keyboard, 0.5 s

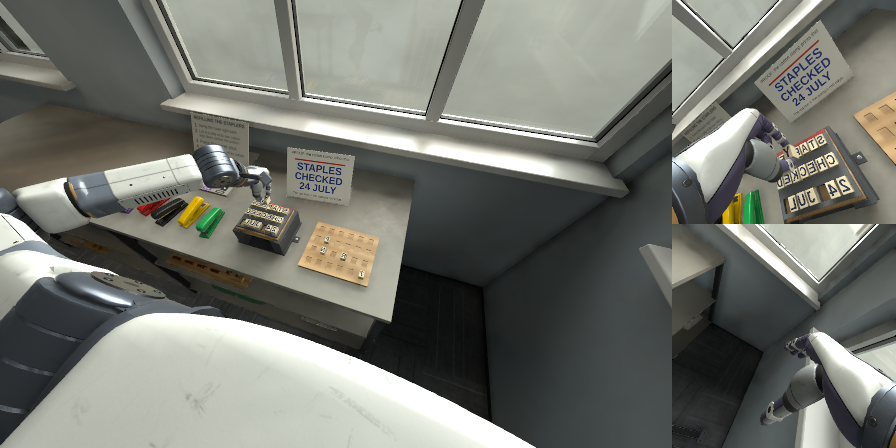R 548 370 23, 0 100 0, 38 0 93, 96, tips 15 -12 123, 21 106 124, 4 106 125, -13 107 122, -28 104 102. L -219 506 486, 0 100 1, -25 0 -97, 9, tips 15 -29 125, 15 -61 126, 7 -44 66, -10 -41 60, -22 -41 54. Base. Head 22 53. Camera 675, 0 80 60, 100 0 0

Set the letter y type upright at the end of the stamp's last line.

L> a75 f31 s33 e3 x9
